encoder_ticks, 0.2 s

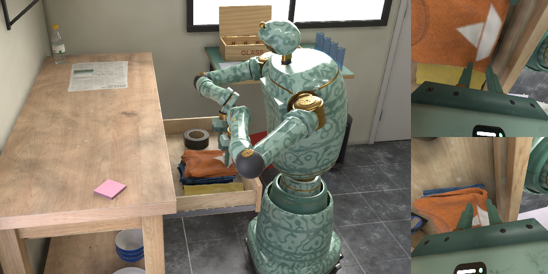R joints 86 19 -85 128 -149 118 154, 354 -14 814, 6 9 -99, -100 -6 -6, 30. L joints 88 39 -87 141 107 -112 50, 350 114 813, 7 -7 -99, -100 -6 -7, 30. Torso joints 199. Base. Camera 678 1517 1737, -14 -86 -49, -99 15 1
3028,2259,1078,3507,348,3387,3800,30,3050,2495,1055,3653,3268,776,2620,30,199,0,0,2048

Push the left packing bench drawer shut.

3053,2255,1096,3515,366,3407,3798,30,3091,2492,1065,3657,3312,772,2631,30,199,0,0,2048
